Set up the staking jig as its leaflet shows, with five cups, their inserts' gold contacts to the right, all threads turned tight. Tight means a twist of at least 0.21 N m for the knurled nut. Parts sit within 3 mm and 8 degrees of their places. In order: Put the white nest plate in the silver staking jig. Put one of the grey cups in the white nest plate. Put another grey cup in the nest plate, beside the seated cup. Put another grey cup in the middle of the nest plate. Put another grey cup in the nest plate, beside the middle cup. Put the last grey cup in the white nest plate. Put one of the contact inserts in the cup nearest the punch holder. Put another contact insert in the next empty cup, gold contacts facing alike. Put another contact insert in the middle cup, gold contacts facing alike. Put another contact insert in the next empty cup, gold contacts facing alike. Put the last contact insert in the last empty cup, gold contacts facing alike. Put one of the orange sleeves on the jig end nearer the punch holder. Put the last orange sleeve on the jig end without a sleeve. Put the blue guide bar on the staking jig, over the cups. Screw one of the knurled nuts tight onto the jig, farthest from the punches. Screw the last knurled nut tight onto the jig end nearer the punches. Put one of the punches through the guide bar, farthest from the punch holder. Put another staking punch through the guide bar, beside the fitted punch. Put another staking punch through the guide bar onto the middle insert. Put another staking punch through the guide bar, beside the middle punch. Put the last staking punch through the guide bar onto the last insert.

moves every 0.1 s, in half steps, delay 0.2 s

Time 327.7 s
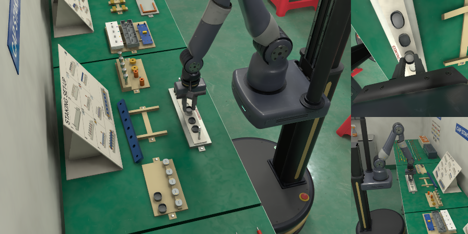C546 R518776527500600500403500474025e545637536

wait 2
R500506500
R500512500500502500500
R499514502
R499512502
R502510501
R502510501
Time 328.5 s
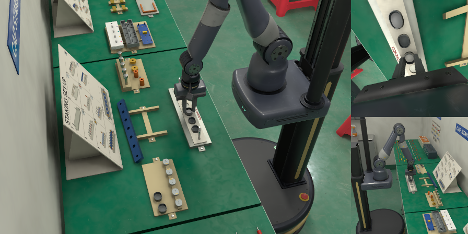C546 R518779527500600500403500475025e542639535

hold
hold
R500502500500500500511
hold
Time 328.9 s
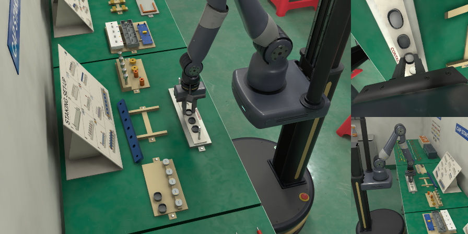C546 R518780527500600500403500475025e541640534

hold
hold
hold
hold
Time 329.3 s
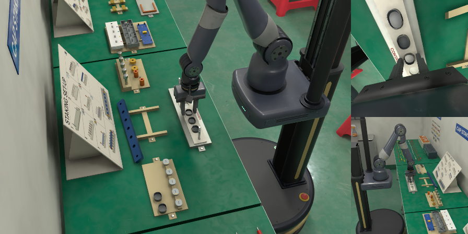C546 R518781527500600500403500475036e540640534

R500484500
R500468496500500500503
R495454478
R488450455
R482462433
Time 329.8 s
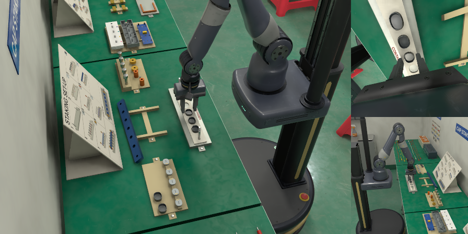C546 R517775525500600500403500475039e546637535

R479482416
R474494407498498499500
R474498402
R476498403
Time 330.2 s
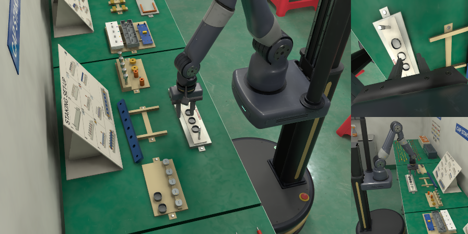C546 R512769507500600500403500474039e549637527

R475498405
R474498407
R473498404
R473498404
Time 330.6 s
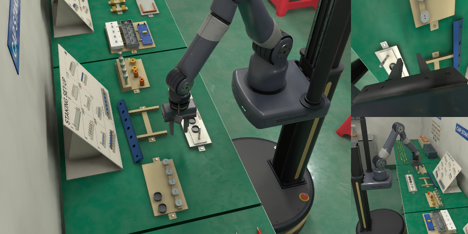C546 R506769486500600500403500474039e547642516

R475498405498498499500
R475498405
R473498404
R473498404
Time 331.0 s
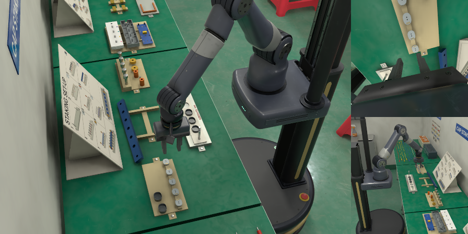C546 R501769464500600500404501473039e544650505

R473500404499498502500
R474508407
R477518415
R484526440
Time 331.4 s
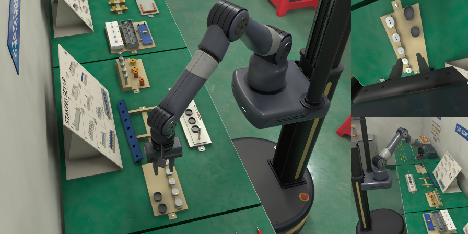C546 R495770442500600500404500472039e541662494

R492528465
R496518485
R498508495
hold
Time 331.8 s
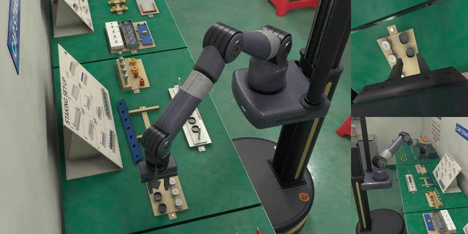C546 R492776433500600500404500472039e539672488

hold
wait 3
R502496505
hold
hold
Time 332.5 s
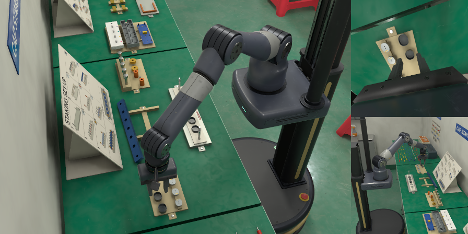C546 R492776432500600500404500472039e539672488

hold
R500504500
R500510500
R499518502
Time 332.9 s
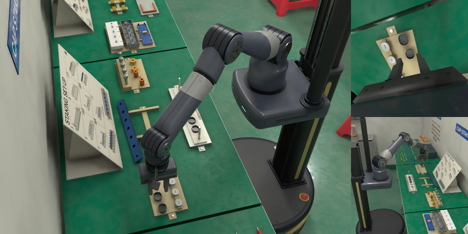C546 R492777433500600500404500472039e538672488

R501524503
R501524503
R499516502
hold
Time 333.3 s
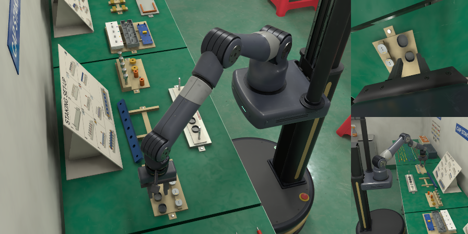C546 R492782433500600500404500472039e538675487

R501502503
R504500502498500499461
hold
R501496503500500500500
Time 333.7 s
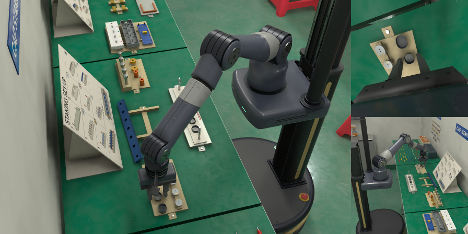C546 R492783432500600500404500472037e537676487

hold
hold
hold
R502482505
R503466512
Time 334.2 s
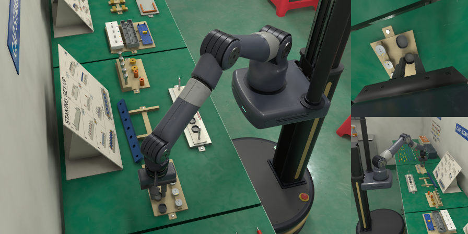C546 R492783433500600500404500472025e537676487

R509454537
R515452564
R519462588
R522480600
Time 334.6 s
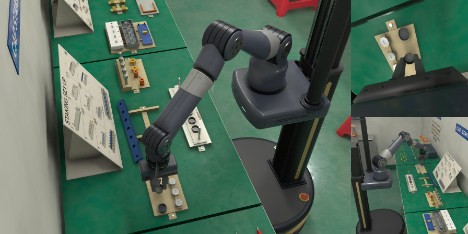C546 R493774440500600499404500472025e539665492

R524492606
R524496606
R524498606
R524498606
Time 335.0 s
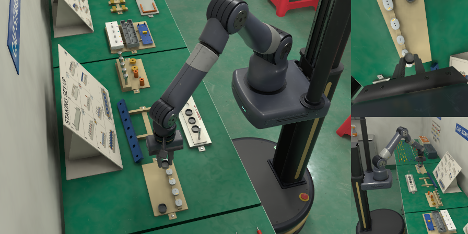C546 R498772462500600499404500472025e542652504

R524500606502502501500
R523500605
R523500605
R523498607
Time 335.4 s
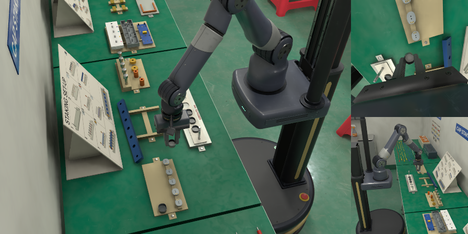C546 R503772485500600499404499473025e544644516

R524498606
R524500606
R524500606
R524500606503502499500
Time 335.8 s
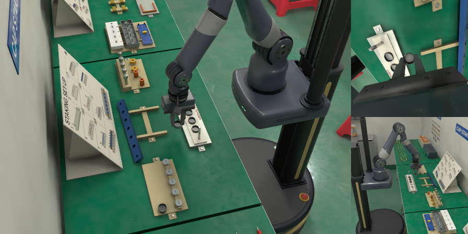C546 R508772509500600499404499473025e546639528

R523504603
R522510602
R517516578
R512520551
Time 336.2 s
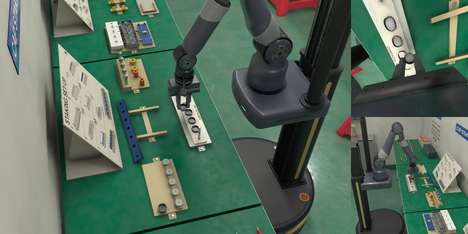C546 R513773531500600499403500474025e546636539

R505516527
R501508512
hold
hold
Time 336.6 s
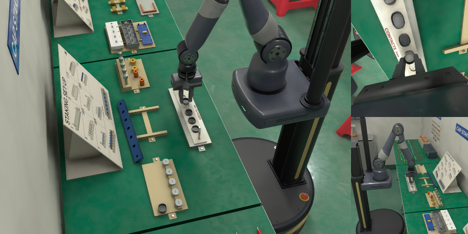C546 R515776539500600500403500474025e543637543

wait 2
R500500500
R501500498
R501500498
R500500500
hold
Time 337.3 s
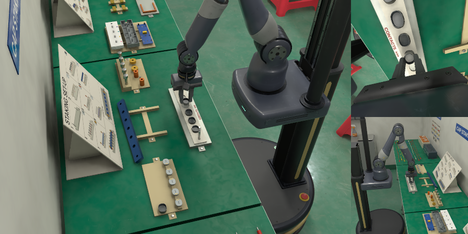C546 R515776538500600500403500474025e543637543

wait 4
R501506503
R501512503500502500500
R499514502
R499512502
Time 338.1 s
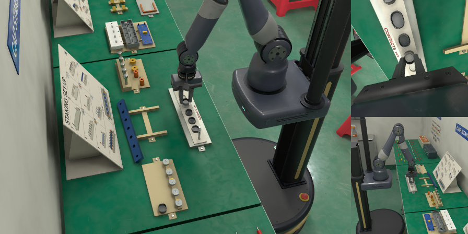C546 R515777539500600500403500474025e541638542

R499512502
R500510500
R500506500
hold
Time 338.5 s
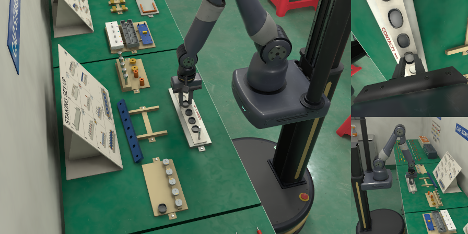C546 R514780539500600500403500475025e539640542

hold
R502502501500500500511
hold
hold
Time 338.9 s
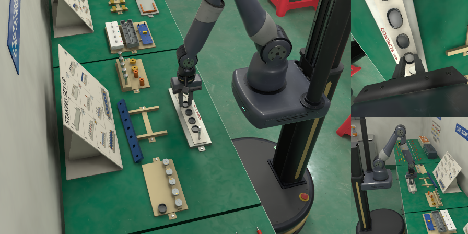C546 R515781539500600500403500475029e539640542

hold
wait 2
R501482498
R499464493
R495452472500500500503
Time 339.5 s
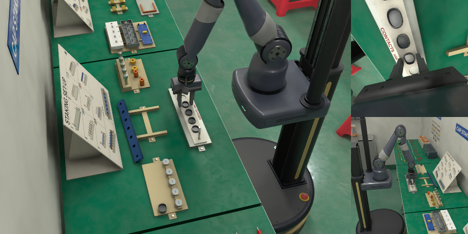C546 R515781539500600500403500475036e540640542

R492450446
R488464420
R486484406
R486494397498500499500
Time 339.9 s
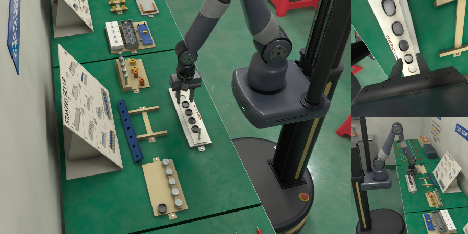C546 R513770530500600501403500475039e548635537

R485498394
R483500393
R483500393
R485500394497502501500
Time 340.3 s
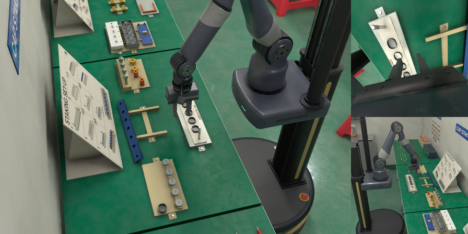C546 R510769507500600501403500475039e548638526

R483498393
R483498393
R483498393
R483498398
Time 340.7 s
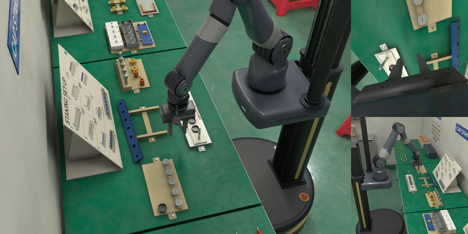C546 R506769483500600500403500476039e546644513

R484498396
R484498396
R485498399
R484498396
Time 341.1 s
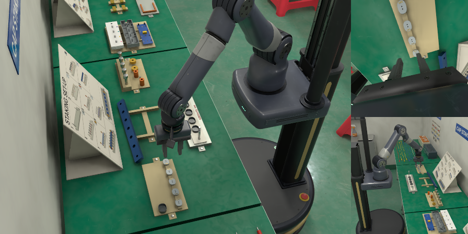C546 R502769459500600501403500476039e545652502

R483500393
R483508398
R485516407497502501500
R490524430
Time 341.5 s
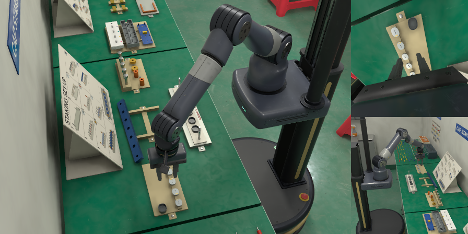C546 R498770436500600501403500476039e543666490

R494530455
R496520480
R499508493
R500500500
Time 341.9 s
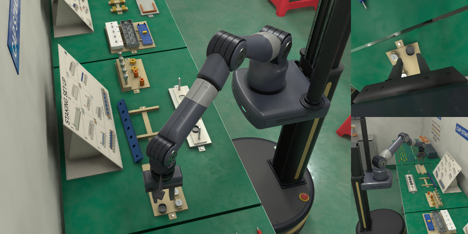C546 R496776422500600500403500477039e541677483

R501500503
hold
hold
hold
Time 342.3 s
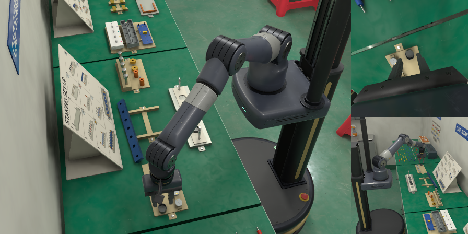C546 R496776422500600500403500477039e541678483

hold
hold
R503496503
hold
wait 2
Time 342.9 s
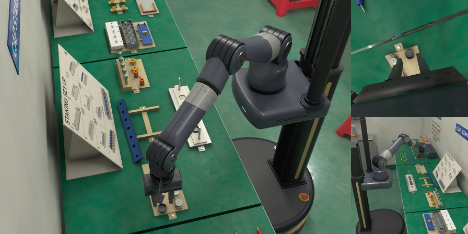C546 R496776422500600500403500477039e541677483

R501504503
R499510502
R500520500501498498500
R500526500
R500524500
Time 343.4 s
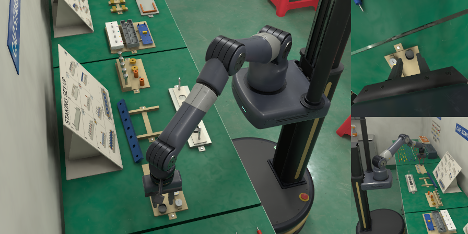C546 R496779422500600500403500476039e540679482

R501516503
R501508503
hold
R502498501
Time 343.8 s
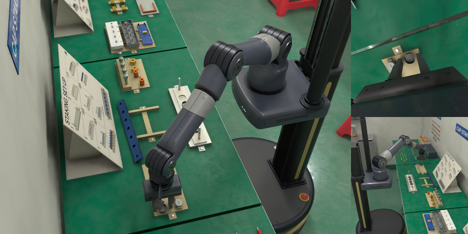C546 R496783422501600500403501476039e540682481

R501498503500500500461
R501498503
hold
hold
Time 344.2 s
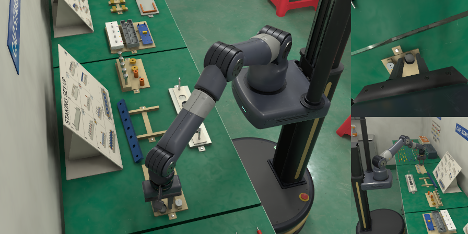C546 R496783422501600500403501476027e540682481

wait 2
R502482505
R503466512
R506454536
R510452564
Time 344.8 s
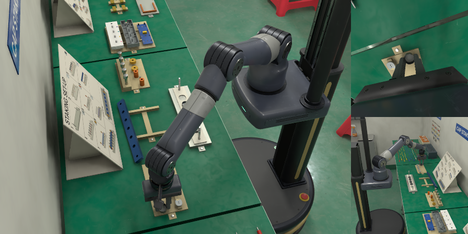C546 R496781422500600500403500476025e540679482

R512462585
R513480596
R515492601
R515496608
